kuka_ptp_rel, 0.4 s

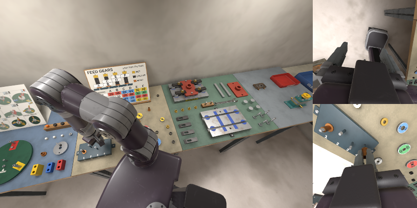R joints 3 21 38 110 -1 10 9, 355 -205 100, 0 0 -100, -19 -98 0, 12. L joints 18 15 8 124 0 33 -18, 357 284 237, 0 0 -100, 0 -100 0, 94. Torso joints 821. Base. Head -72 54. Camera -36 -69 827, 18 -55 -81, -95 -30 0

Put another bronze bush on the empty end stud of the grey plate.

R: PTP_REL {A1 -0.01, A2 6.23, A3 2.53, A4 -4.16, A5 -0.74, A6 -4.57, A7 0.76}
R: GRIP(0.0)
L: PTP_REL {A1 -0.03, A2 0.08, A3 0.00, A4 -0.07, A5 -0.01, A6 0.01, A7 0.04}
